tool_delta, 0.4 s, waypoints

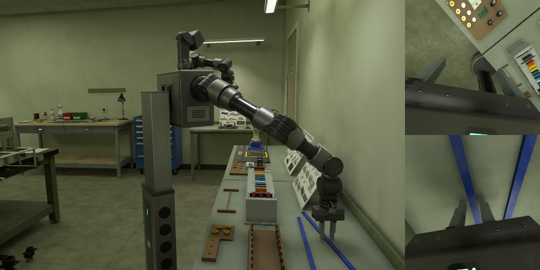R 481 587 1161, 0 100 1, -100 0 -2, 29. L 173 127 2172, 0 100 0, 43 0 -90, 110. Base. Camera 605, 0 15 99, 100 2 0

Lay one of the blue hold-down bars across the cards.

R500500503500501500471 L500500500 B500500500
